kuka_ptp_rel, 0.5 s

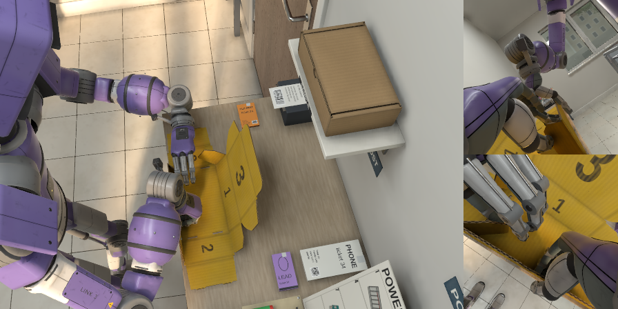R joints 43 26 -61 116 30 -101 67, 307 -32 19, -46 1 -89, 89 -1 -46, 11, tips 15 31 124, 20 57 124, 4 58 123, -12 57 122. L joints 21 31 -21 93 110 -75 -88, 340 57 62, -4 -67 -74, 5 74 -67, 43, tips 14 -18 124, 21 -76 126, 4 -76 125, -13 -77 122. Torso joints 511. Base. Camera 392 -522 1214, 7 47 -88, 98 -18 -2

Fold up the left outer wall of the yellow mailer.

R: PTP_REL {A1 0.05, A2 -0.01, A3 0.02, A4 0.06, A5 0.00, A6 -0.07, A7 0.02}
R: GRIP(13.3)
L: PTP_REL {A1 -8.11, A2 2.28, A3 6.08, A4 6.04, A5 -0.33, A6 10.93, A7 1.99}
L: GRIP(42.7)
L: SET_thumb({thumb_x 0.9, thumb_y -0.5, thumb_z -0.1})
